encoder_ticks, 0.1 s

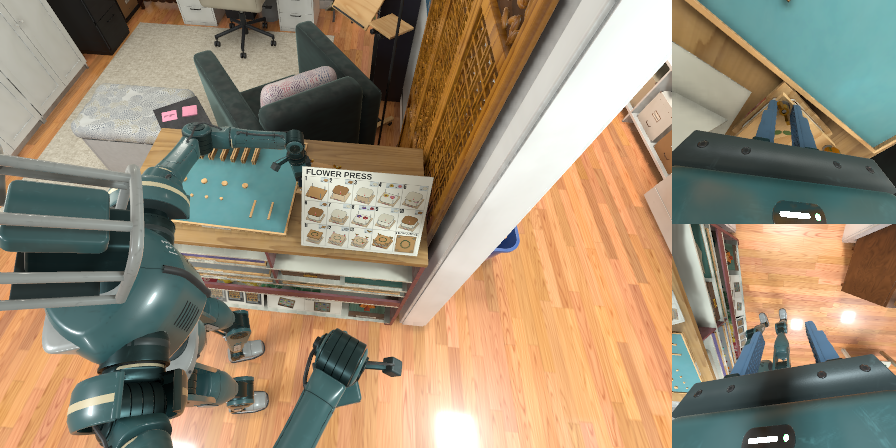R joints 133 51 -112 103 -62 96 49, 421 -245 1243, 0 0 -100, -1 -100 0, 58. L joints 42 70 -50 82 76 -81 14, 437 494 933, 1 0 -100, -11 99 0, 19. Torso joints 496. Base. Camera 388 -328 1952, 12 51 -85, 98 -21 1
3559,2623,772,3217,1343,3140,2607,58,2522,2847,1476,2985,2917,1126,2206,19,496,0,0,2048

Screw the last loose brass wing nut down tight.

3559,2623,772,3218,1343,3139,2607,58,2526,2849,1469,2988,2917,1130,1903,14,496,0,0,2048
